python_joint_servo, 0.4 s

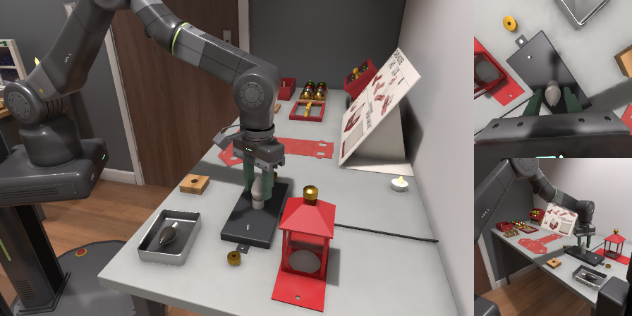R joints 25 58 55 0 66 121, 623 -339 65, 1 0 -100, -56 83 -1, 43. Torso joints 430. Base. Camera 520 -906 451, 9 88 -47, 99 -12 -4
arm.servo_j([0.442, 1.018, 0.962, -0.002, 1.152, 2.104])
arm.gripper.move(0.043)
torso.move(0.430)
base.move(0.000, 0.000, 0.000)

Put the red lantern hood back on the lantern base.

arm.servo_j([0.443, 0.989, 0.951, -0.001, 1.192, 2.093])
